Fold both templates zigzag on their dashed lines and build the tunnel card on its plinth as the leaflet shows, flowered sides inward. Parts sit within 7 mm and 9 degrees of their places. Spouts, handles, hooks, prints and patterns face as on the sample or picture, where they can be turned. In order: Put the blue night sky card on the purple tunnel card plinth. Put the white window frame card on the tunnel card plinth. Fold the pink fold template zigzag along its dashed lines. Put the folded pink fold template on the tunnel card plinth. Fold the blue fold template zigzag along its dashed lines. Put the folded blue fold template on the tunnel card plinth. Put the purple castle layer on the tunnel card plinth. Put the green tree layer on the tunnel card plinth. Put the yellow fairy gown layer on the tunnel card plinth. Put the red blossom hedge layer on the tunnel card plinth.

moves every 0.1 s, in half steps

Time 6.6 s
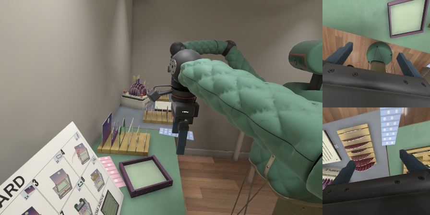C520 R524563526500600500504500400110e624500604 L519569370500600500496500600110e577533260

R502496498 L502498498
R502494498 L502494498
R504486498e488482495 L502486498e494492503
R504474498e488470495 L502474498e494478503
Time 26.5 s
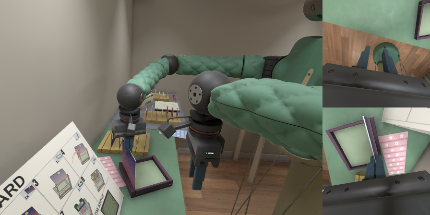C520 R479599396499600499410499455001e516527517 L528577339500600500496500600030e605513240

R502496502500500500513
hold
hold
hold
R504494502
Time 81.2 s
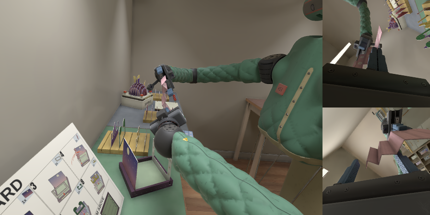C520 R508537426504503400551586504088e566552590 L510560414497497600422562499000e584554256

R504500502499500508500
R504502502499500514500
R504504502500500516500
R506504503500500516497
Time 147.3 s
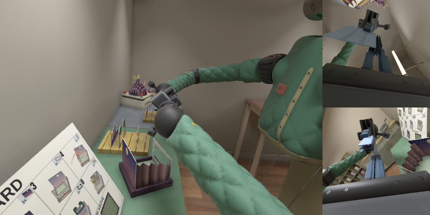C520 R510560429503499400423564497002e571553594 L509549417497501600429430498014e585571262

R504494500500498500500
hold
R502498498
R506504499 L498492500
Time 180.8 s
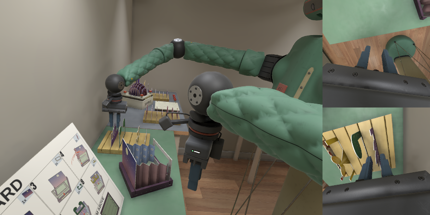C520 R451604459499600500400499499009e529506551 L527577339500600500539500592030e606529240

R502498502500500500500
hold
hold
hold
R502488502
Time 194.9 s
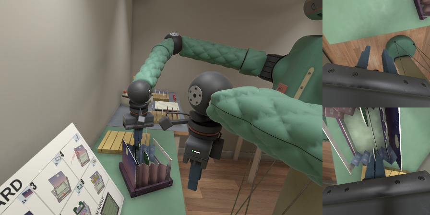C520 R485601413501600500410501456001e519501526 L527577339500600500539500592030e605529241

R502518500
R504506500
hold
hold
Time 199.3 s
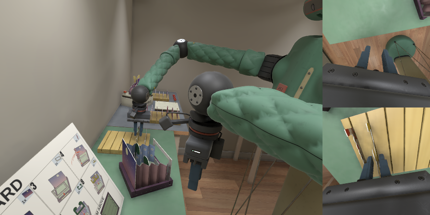C520 R480615462500600501400500499005e535506562 L527577339500600500539500592030e606529240

R502496502
hold
hold
hold
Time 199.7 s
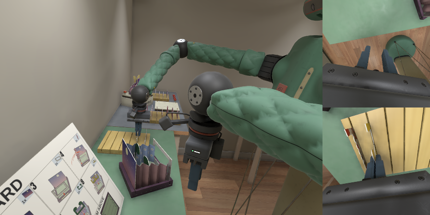C520 R480615462500600501400500499001e536506562 L527577339500600500539500592030e606529240

R502490502
R502478502
R502456502
R502436500
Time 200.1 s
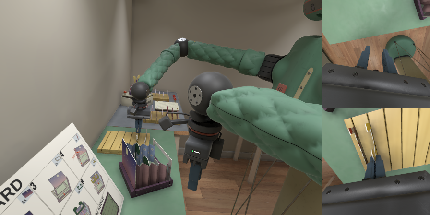C520 R480609462499600501400499499001e536504563 L527577339500600500539500592030e606529240

R502416498
R507408491498498500500e504462496
R510414477498494500500e497462486
R516432461498492498500
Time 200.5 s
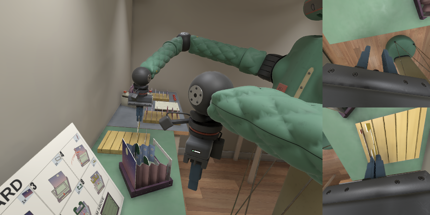C520 R481592458499600500400499496001e539495564 L528577339500600500539500592030e606529240

R522452440496486498500
R526468422496482500500
R531482411496480500500e462496436
R534488403494478499500
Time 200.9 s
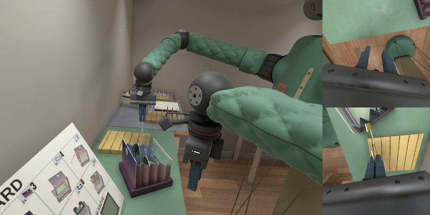C520 R486586441501600497401500483001e534492556 L527577339500600500539500592030e606529240

R536490401494476497500
R536492401494476497500
R534492403494478499500e463512426
R534496407494480499500e466510422
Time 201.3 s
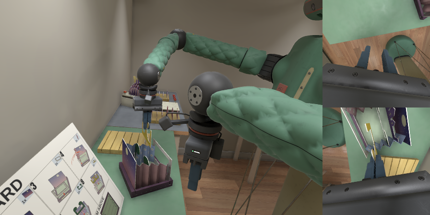C520 R493585420503600494406500467001e526493542 L527577339500600500539500592030e606529240

R531502415494480499500e469514429
R527512432494484499500
R519512456496490500500
R513508475498494500500
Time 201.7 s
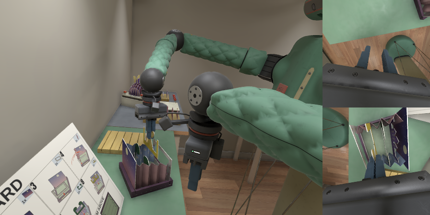C520 R498587406504600491410500457001e522495530 L527577339500600500539500592030e605529240

R507502491
hold
R502496502
hold
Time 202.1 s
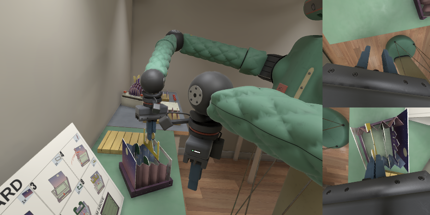C520 R498588405504600491410500456001e521496529 L528577339500600500539500592030e606529240

R502498500
R502502500
R502508502500498500500
R499516508
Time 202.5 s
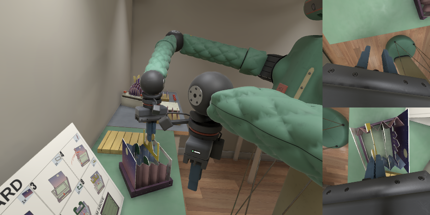C520 R498589405504600491410500456001e521496529 L527577339500600500539500592030e606529240

R497522512
R497524510504500502500
R502528504508500505500
R504534496512500505500
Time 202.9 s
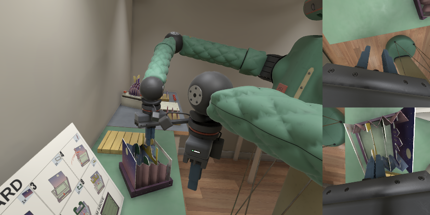C520 R497595406502600495410500456001e520498527 L527577339500600500539500592030e606529240

R507540493514500505500e485508450
R504552496510500505500e486518458
R504562500
R504564504
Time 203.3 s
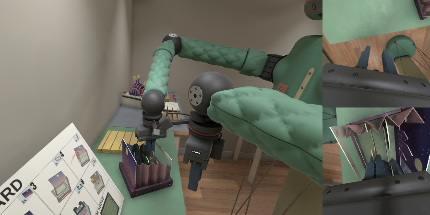C520 R498608405500600501410500456001e518501520 L527577339500600500539500592030e605529240

R502550502
R502536502
R502518502
hold
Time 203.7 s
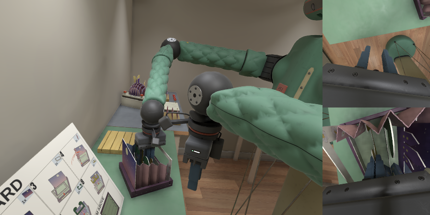C520 R498615405500600500410500456001e517507519 L527577339500600500539500592030e606529240

R504498500
hold
R502498502
hold
R502498502500500500512
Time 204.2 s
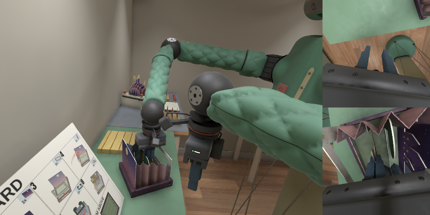C520 R498615405500600500410500456001e517507519 L527577339500600500539500592030e605529240

hold
hold
R502496502
hold
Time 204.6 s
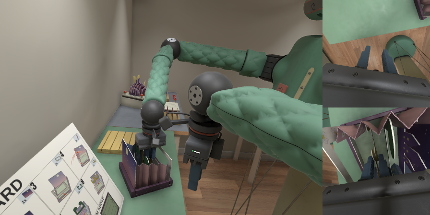C520 R498615405500600500410500456013e517507519 L527577339500600500539500592030e606529240

R502488502
R502478502
R502454502
R502432502500500500509e504468500
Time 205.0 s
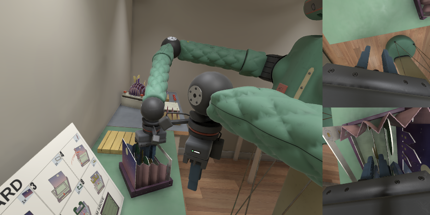C520 R498610405500600500410500456013e517504520 L527577339500600500539500592030e605529240

R501414506e508454505
R501412512500502500500
R499428528500506500500
R495454546500512500500
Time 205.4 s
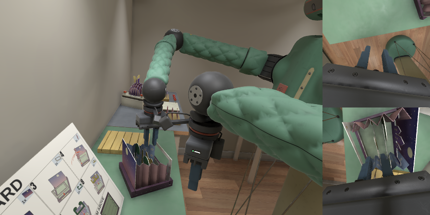C520 R498594408500600500409500457022e520494525 L528577339500600500539500592030e605529240

R491482567500516500500
R489502585500518500500
R489520593500520500500e521516567
R488528599500522500500e525516571
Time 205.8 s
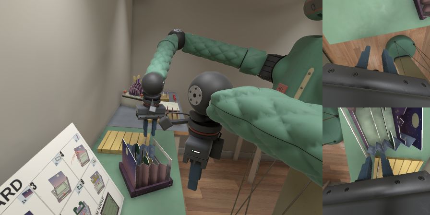C520 R495593424500600500405500470022e525494539 L527577339500600500539500592030e605529241

R488530601500522500500e527518569
R488530601500524500500
R488532601500522500500
R488534601500522500500
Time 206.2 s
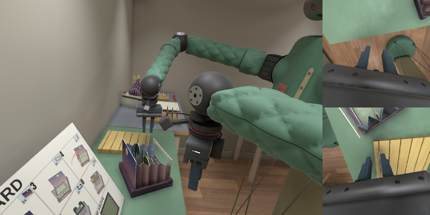C520 R492600445500600500401500486022e533497556 L528577339500600500539500592030e606529240

R489538589500520500500e525526549
R493538568500516500500
R495532550500510500500
R499520530500506500500
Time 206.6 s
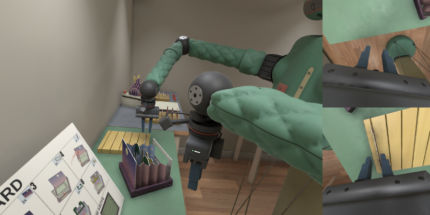C520 R490609460500600500400500497022e538502566 L527577339500600500539500592030e606529240

R499506514
hold
hold
hold
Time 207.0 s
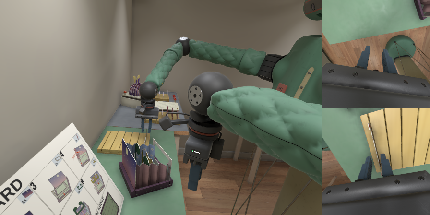C520 R490610462500600500400500499022e539502567 L527577339500600500539500592030e606529240

R502510502
R502522502
R502540502
R502548502
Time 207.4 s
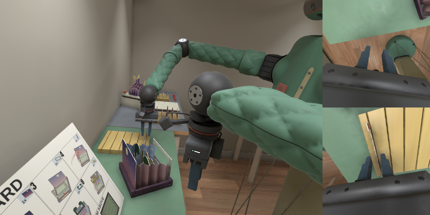C520 R490616462500600500400500499022e538505566 L527577339500600500539500592030e606529240

R504542502e486524482
R504526502
R502510502
hold
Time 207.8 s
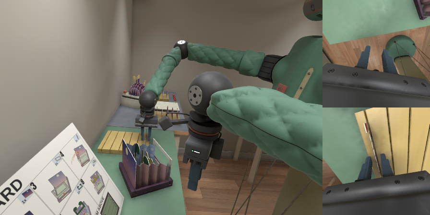C520 R490621462500600500400500499022e537508565 L527577339500600500539500592030e606529240

R502498502
R502498502500500502478
hold
hold
hold
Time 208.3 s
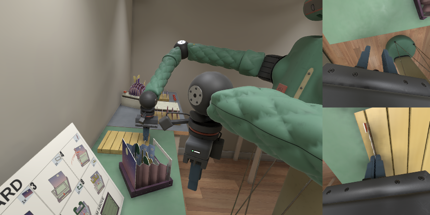C520 R490621462499600500400499499001e537508565 L527577339500600500539500592030e606529240

hold
hold
R502488502
R502476502
R502450502
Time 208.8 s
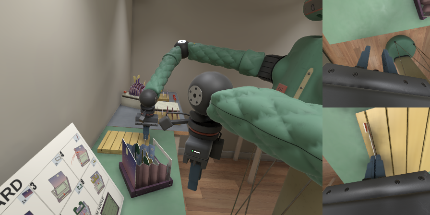C520 R490618462499600500400499499001e537507565 L527577339500600500539500592030e606529240

R504428500
R505408494e506458501
R507404487500498498500e503454494
R509410469498492498500e494462481
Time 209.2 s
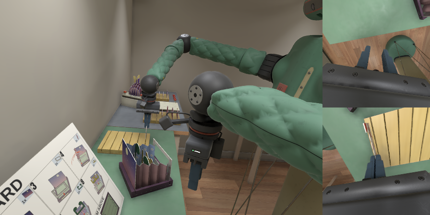C520 R491602461500600500400500498001e540498567 L528577339500600500539500592030e606529240

R517430449498488498500
R523450428496482500500
R529462412494478499500
R534472401494476499500e459496431
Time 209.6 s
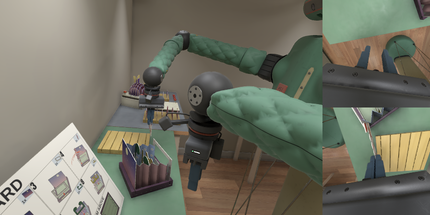C520 R496590443501600497401500484001e536493560 L527577339500600500539500592030e606529240

R535476397494474497500e456494421
R535478395494474497500e456500417
R532480399494474499500e460506422
R531492409494476499500e463514426
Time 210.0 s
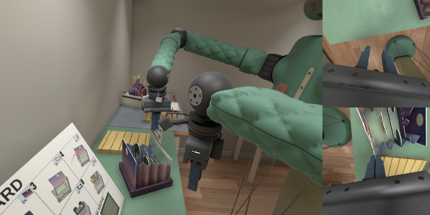C520 R502586421503600493406500465001e528491544 L527577339500600500539500592030e606529240

R528504418494480499500e467520430
R522526440496486500500e472530443
R514538461496490500500e477538453
R508540481e483534470
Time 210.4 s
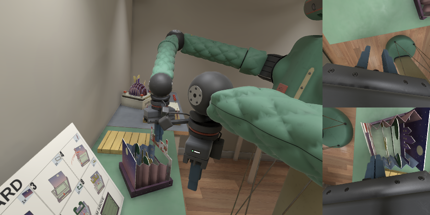C520 R506592409504600491410500456001e523495533 L527577339500600500539500592030e605529241

R505532494498498500500
R504516500
hold
hold
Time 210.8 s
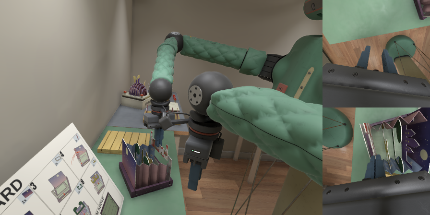C520 R506596408504599491410500456001e521498532 L528577339500600500539500592030e606529240

hold
R502502502
R502508504
R499516508
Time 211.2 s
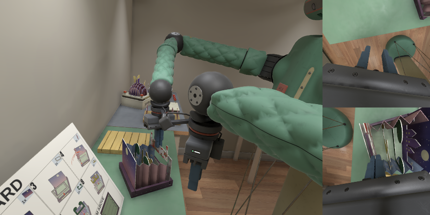C520 R506597408504599491410500456001e521499531 L528577339500600500539500592030e606529240

R497520512
R497522512504500498500
R499522508508498497500
R502526500512498501500
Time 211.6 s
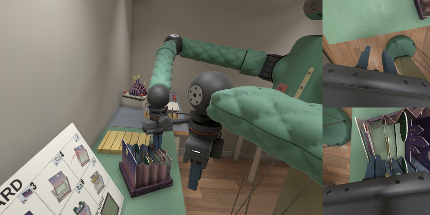C520 R505602410506600494411502455001e521501530 L527577339500600500539500592030e606529240

R504534496514500503500
R506548497512500505500
R504558498506500503500e486532460
R502558502502500502500
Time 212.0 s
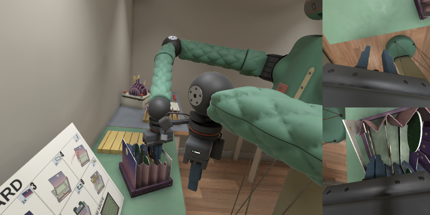C520 R506614409504600502411504455001e518504523 L527577339500600500539500592030e606529240

R502550504
R502534502
R502518502
R502504500
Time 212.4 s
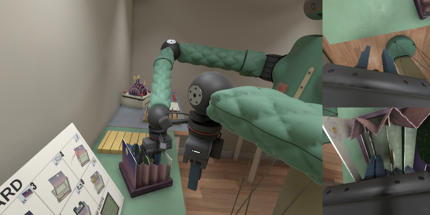C520 R506621409503600502411504455001e517509521 L527577339500600500539500592030e605528240

hold
hold
hold
R498498502500500500513
R496496500
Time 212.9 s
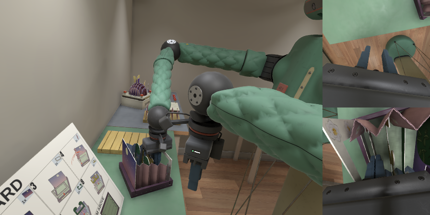C520 R505621409503600502411503455001e517509521 L527577339500600500539500592030e606528240

R498488500
R500476500
R502450502
R500424502500500500526e504466500
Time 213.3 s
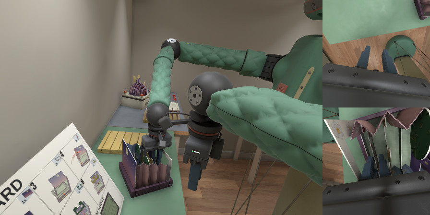C520 R505616409503600502411504455014e517506522 L527577339500600500539500592030e606528240

R500404500e508450505
R502396502e509450507
R505400513e513454515
R512408525
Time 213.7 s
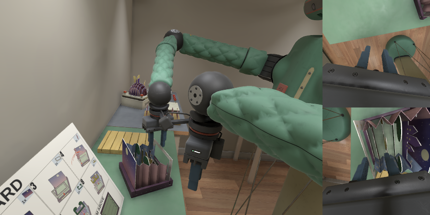C520 R505595409503600502411503455040e520494526 L527577339500600500539500592030e606529240

R526430543
R536442558
R547458575
R553470588500500500540e536484578 L502496502500500500540
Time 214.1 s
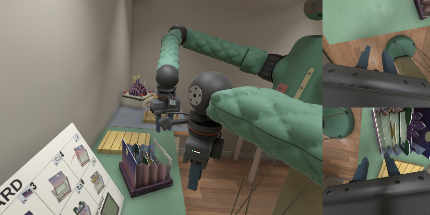C520 R511583421503600502411503455040e527487539 L527577339500600500539500592030e605529241

R557478594500500498540e542488585 L502496502500500500540
R559476594500500498540e547490587 L502498502500500500540
R559478594500502500540 L502498500500500500540
R559478594502502500531 L502498500500500500540
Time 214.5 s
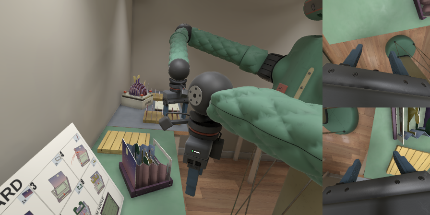C520 R523579440503600501411503455090e538484559 L527577339500600500539500592073e606529240

R557480592 L502496502500500500536
R550480583e557504576
R540484564e546502559
R526490541e527504531
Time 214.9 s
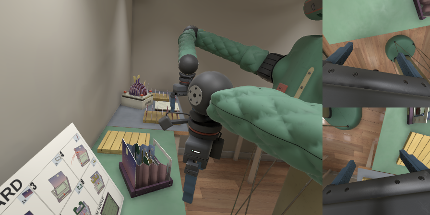C520 R534575457503600502410503456110e551484576 L528577339500600500539500592109e606529240

R512496519e511504515
hold
hold
hold
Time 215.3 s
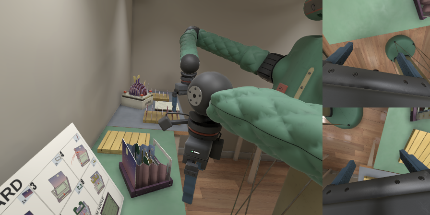C520 R535575460503600502410504456110e553484578 L527577339500600500539499592109e606529240

hold
hold
L504496502
L504496502
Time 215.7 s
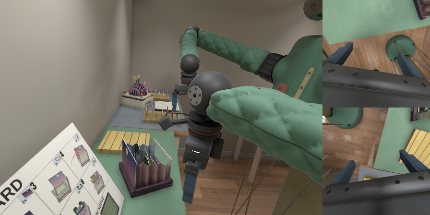C520 R535575460503600502410504456110e553484578 L527577339500600500539500592109e606529240

hold
hold
hold
hold
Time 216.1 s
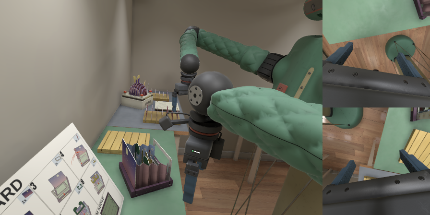C520 R535575460503600502410504456110e553484578 L528577339500600500539500592109e606529240

hold
hold
hold
hold
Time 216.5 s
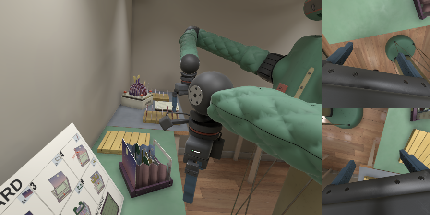C520 R535575460503600502410504456110e553484578 L528577339500600500539500592109e606529240

done
